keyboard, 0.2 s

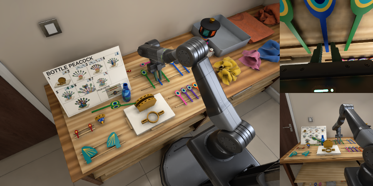R 141 909 688, 24 87 -44, 88 0 48, 21. Base. Camera 944, 1 85 53, 100 -2 0

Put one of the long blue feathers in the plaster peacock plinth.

> f1 s1 x21
